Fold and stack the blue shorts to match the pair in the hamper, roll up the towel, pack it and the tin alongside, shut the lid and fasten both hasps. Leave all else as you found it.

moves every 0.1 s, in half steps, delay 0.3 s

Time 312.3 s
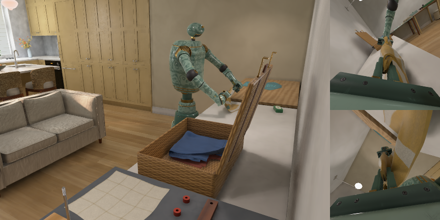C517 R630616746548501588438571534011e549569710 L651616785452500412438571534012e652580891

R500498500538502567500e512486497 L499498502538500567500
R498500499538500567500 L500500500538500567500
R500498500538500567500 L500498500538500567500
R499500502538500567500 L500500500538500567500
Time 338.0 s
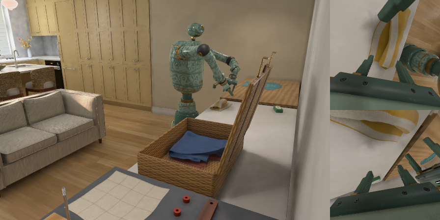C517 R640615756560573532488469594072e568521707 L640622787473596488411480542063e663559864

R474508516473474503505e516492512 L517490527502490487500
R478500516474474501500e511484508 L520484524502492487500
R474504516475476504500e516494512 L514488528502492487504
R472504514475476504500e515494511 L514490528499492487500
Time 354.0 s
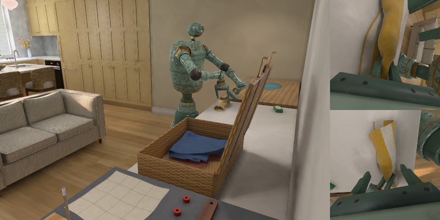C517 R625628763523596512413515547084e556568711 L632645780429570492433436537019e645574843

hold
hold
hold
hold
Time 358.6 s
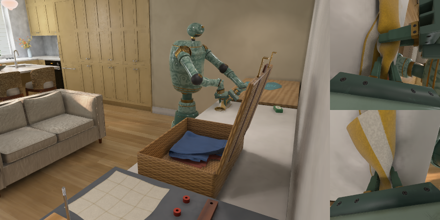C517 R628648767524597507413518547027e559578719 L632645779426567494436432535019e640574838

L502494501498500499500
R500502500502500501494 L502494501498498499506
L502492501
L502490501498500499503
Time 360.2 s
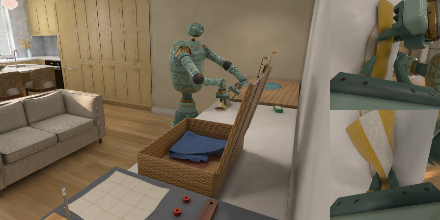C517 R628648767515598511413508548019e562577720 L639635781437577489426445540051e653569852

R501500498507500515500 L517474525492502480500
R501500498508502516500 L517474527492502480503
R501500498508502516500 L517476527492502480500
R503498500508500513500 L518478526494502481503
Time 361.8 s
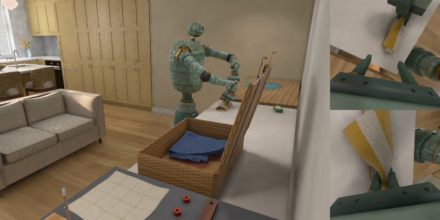C517 R630647766474592530419462545018e578574728 L653618801488597480403493522073e667553883

R503498500507500515500 L516488526503482485500
R501498498507500515500 L516490526505482486500
R501498498508500516500 L516492526506484485500
R500496500508500513500 L515492523505486486500
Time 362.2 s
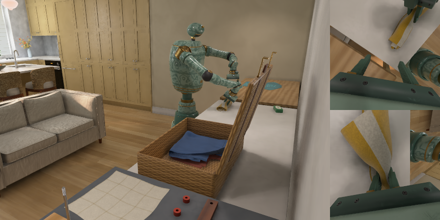C517 R630646766464587535424451542018e582573732 L657615807502598482401503510077e668549886

R500496500504500508500 L508494516501490491500
L501498506501496496503
hold
hold
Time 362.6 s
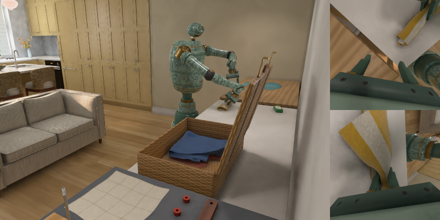C517 R631646766456581540429442540018e588573739 L660614812513598486401513498077e668546888

hold
R499500502
hold
R499500502502500501500
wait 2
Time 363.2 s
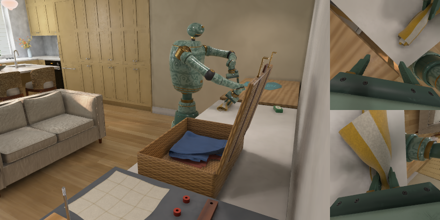C517 R631646766456580540429442540018e588573739 L660614812514598486401514497080e668546889

R500480500498498496500 L504498505
R500462500496496492500 L506498509499498502500
R501452498494496488500 L509496511499496502500
R500454500494496488500 L511496513498496499500
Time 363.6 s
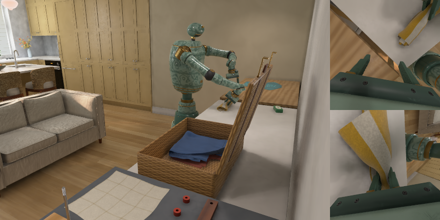C517 R631646766456580540429441539018e589573740 L660614812514598486401514497080e668546889

R500458500495494489500 L512496511498496499500
R500464500497490490500 L512498514498496499500
R501470498499486492500 L513498517498496499500
R501472498499482492500 L513496517497494500500
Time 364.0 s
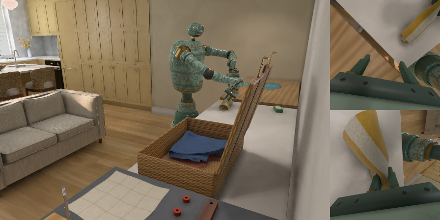C517 R631636766462586534423450540018e584569731 L662613814515598486401514495080e668545891

R498474499499478494500 L514496515
R500474497499476494500 L514496515498496499500
R500476497499476492500 L514498518498494499500
R500478497499476492500 L516498519497494500500
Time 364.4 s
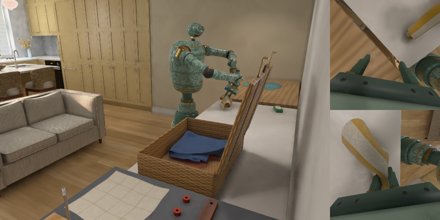C517 R631630765464589529416456532018e583566727 L665613817515598485401514491080e668545896

R500478497499476492500 L516498519497494500500
R501478498500474493500 L518496520498494499500
R500480497500474493500 L518496520498494499500
R500482497499472492500 L519496518498494499503
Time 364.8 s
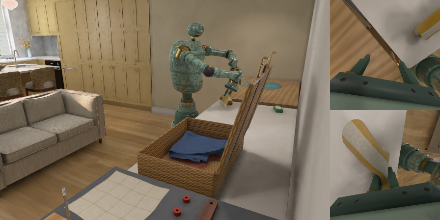C517 R631625765464591522410461517018e584563726 L668612821516597484402514487080e667545900

R500484497499472492500 L519498518497494500500
R500484497499472492500 L519498521497494500500
R502486497499472492500 L519498521497494500500
R502486497499472492500 L519498521497494498500
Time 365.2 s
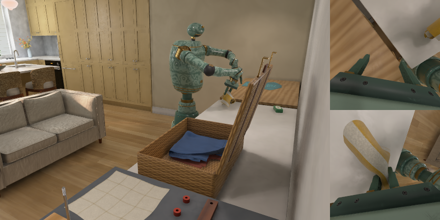C517 R631621764466593515406466499018e584561725 L672612825517597483402514483083e666544905

R500486497499472492500 L519498521497492498500
R500488497500472493500 L518498520497492500500
R501488496502470494500 L519498521497494500500
R502488497504470495500 L519498521498494499500
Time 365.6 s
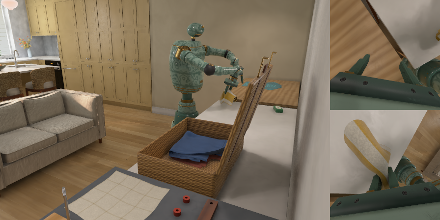C517 R632618763470595507406472481018e585560725 L676612830518597482403514478083e664544910

R501486496504470495500 L518498523498492499500
R498488496502470497500 L518498520497492500500
R499488494502470497500 L519500521499492502500
R502488494502472497500 L519500521499492502500
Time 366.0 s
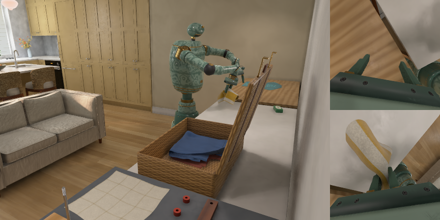C517 R632616763473596503411476461018e584560724 L680611834519596481405514473083e662543914

R502488494504472495500 L516500522499492502500
R500490493504472495500 L516500522499492502500
R500492493502472497500 L518500520499494502500
R500492493502474497500 L518500520500494500500
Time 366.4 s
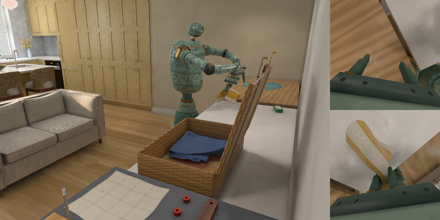C517 R632614761475597499421479443018e584559724 L685611838519596481406512467083e660543918

R500492493502474497500 L516500519500492500500
R499492492504474498500 L514500518499492502500
R499492492504474498500 L514500518499494502500
R500494493502476497500 L516500519499494502500
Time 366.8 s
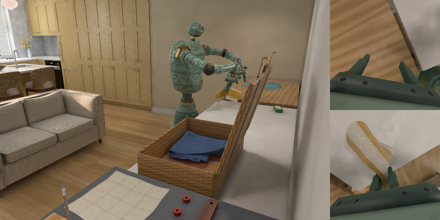C517 R633612760479598496433482428018e583559723 L688612843519596481408511462083e659542921

R500496493502478497500 L514500518497494500500
R500496493502478497500 L514502515498494499500
R500496493502480497500 L512502514500494500500
R500496493502480497500 L512502514499494502503
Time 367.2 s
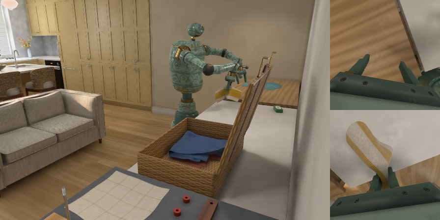C517 R633611758481598494446485417018e582560722 L691612847519596481410509458083e658542923

R500496493502482497500 L511500515499494502500
R500498493502482497500 L509500514
R499498494501484498500 L509500511500496500500
R501498496501486498500 L509500509500496500500
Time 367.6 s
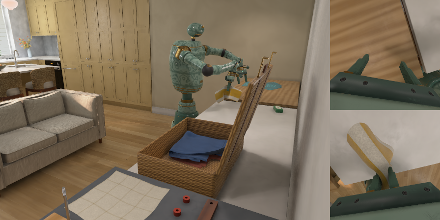C517 R633610756484599494459488410018e580561721 L694612849519596481412509454086e657542925

L504500505
hold
hold
hold
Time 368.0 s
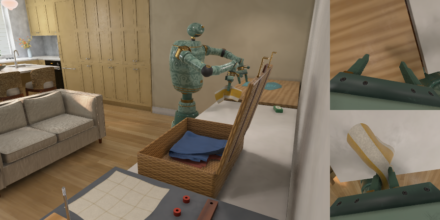C517 R633610755487599493468489406018e579562721 L696613852520596482413508451086e656542926

hold
hold
hold
hold
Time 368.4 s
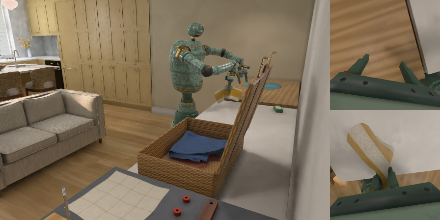C517 R633610755487599493468489406018e579562721 L696613852520596482413508451086e656542926

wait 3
B500500499
B502498495
B505496488
B509493480
B512490471
B515488464
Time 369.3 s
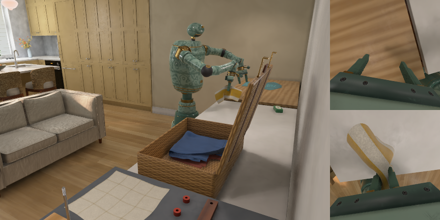C517 R633610755486599493467489406018e578562720 L696613851520596481413508452086e657542925

B518486458
B520483451
B522480445
B524479441
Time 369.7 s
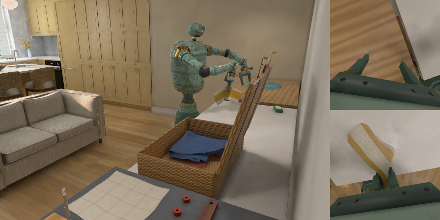C517 R629610742486599494460489409018e571562713 L699613833518596480409508459086e666542911

B526478438
B526477436
B526477435
B527476433
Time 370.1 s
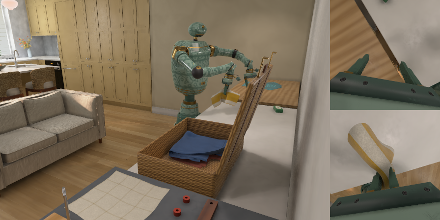C517 R617610720485599497447489416018e556563700 L701613799515596477404508473086e680542880

B527477434
B526477436
B525478438
B524479442
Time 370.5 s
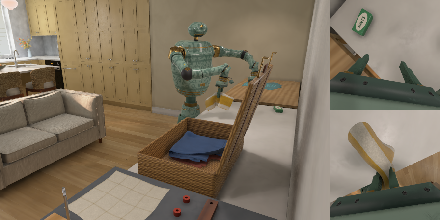C517 R598610695485599499432489427018e535563687 L696613757510596475401508492086e690542841

R498498502500502500500 B522481447
B520483452
R500498502 B517486458
B514488465
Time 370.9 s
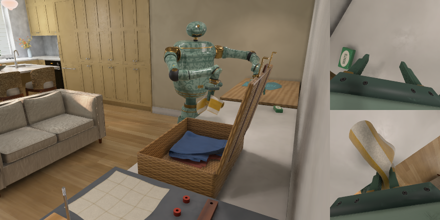C517 R576610676485599502420489441018e512563679 L683613718505596474401508510086e693542802

B511490473
B509493480
B505496488
hold
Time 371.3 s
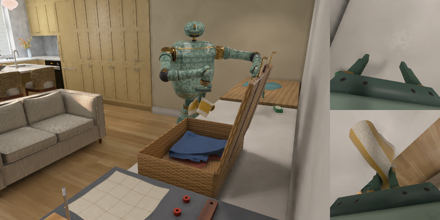C517 R559610665486599504413489452018e496563676 L671613694502596473403508523086e691542775

hold
hold
hold
hold
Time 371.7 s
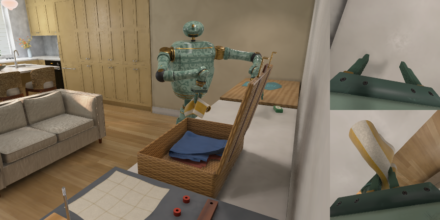C517 R553610661486599505411489455018e491563676 L666613686501596473404508527086e690542767

hold
hold
hold
hold
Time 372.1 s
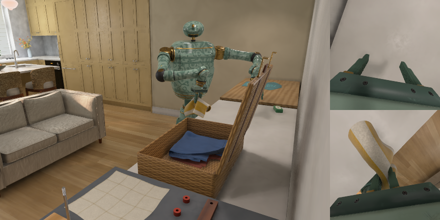C517 R554610662486599505411489455018e491563676 L666613686501596473404508527086e690542767

hold
hold
hold
hold
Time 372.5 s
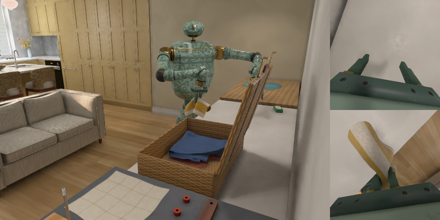C517 R554610662486599505411489455018e491562676 L666613686501596473404508527086e690542767

hold
hold
hold
hold
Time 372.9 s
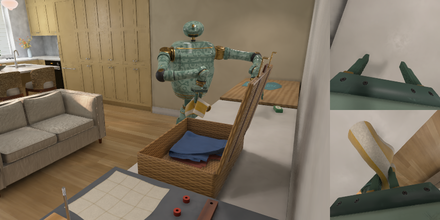C517 R554610662486599505411489455018e491562676 L666613686501596473404508527086e690542767

hold
hold
hold
L516500512
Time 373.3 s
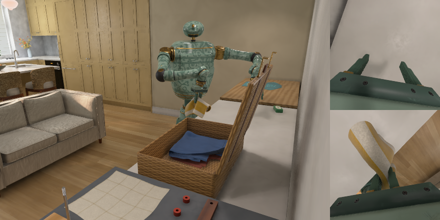C517 R554610662486599505411489455018e491562676 L666613686501596473404508527086e690542767

L532500521
L545500529
L550500533500498502500
L554502538
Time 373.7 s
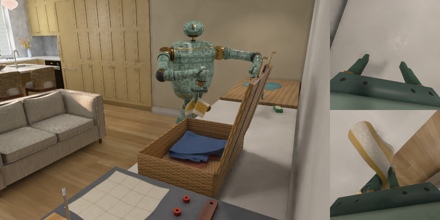C517 R554610662486599505411489455018e491563676 L667613687501596473404509527086e690542768

L559504540
L563508543
L566508546500498502500
L566510548
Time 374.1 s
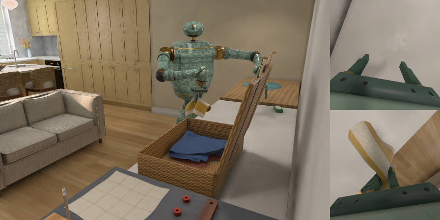C517 R554610662486599505411489455018e491563676 L677613694500596473404508526086e691540777

L568512548
L570514550500498500500
L571514552
L569514552500498502500
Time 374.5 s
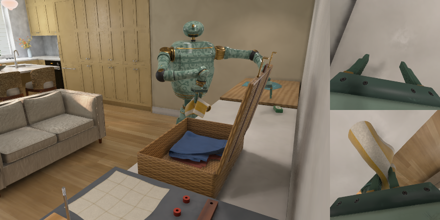C517 R554610662486599505411489455018e491563676 L691615703500596473403506525086e691538787

L569516552
L566520548500498502500
L564522549500498502503
L560526549500498502500
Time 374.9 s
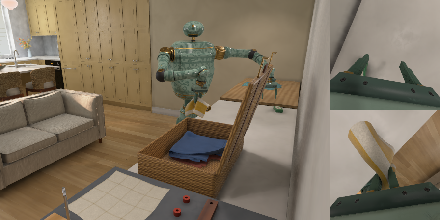C517 R554610662486599505411489455018e491563676 L706618714499596474403505524086e691536794

L558528548500498502500
L556532546502498502500
L551532541502498502500
L546532537500498502500
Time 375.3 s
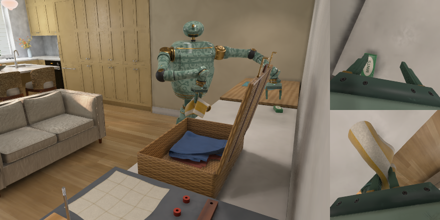C517 R554610662486599505411489455018e491563676 L719623725497596474403503523089e690536796

L542530536500498502500
L535526531
L528522526
L517512516
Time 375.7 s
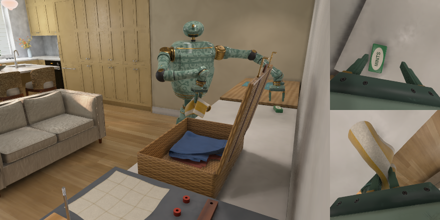C517 R554610662486599505411489455018e491563676 L730630733495597474402501522089e691539793

hold
L500498502
hold
L500500500
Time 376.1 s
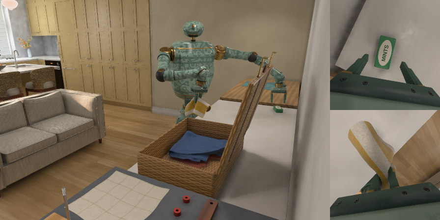C517 R554610662486599505411489455018e491563676 L736635739495597474402500521089e691542790

L500508498500500502500
L499514496500500502495
L499520494
L499524492500500500497
L499526492e498514476
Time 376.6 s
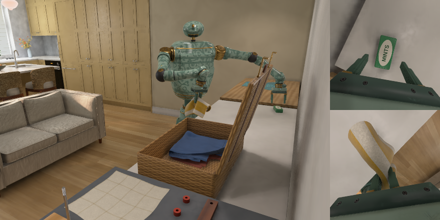C517 R554610662486599505411489455018e491562676 L736636739494597475402500521087e691543789

L498528490500498500496
L500526490
L499526494
L499522494
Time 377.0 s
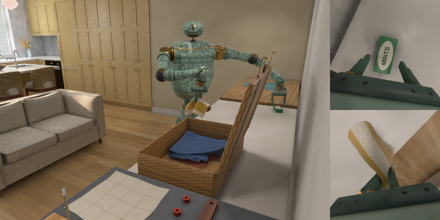C517 R554610662486599505411489455018e491562676 L736641737494597475402499521077e690546785

L499516494
L499510496
hold
hold
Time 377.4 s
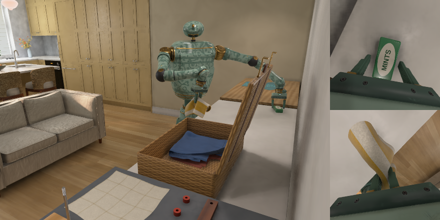C517 R554610662486599505411489455018e491563676 L736647735494597475402499520077e689551781

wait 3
L498498498
hold
L500498500
hold
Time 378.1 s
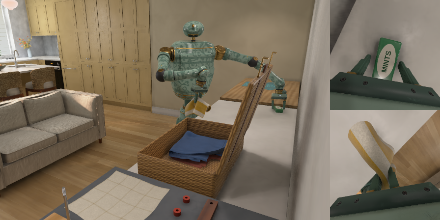C517 R554610662486599505411489455018e491562676 L736647735494597475402500520077e689552780

hold
L498500500500500500464
hold
hold
hold
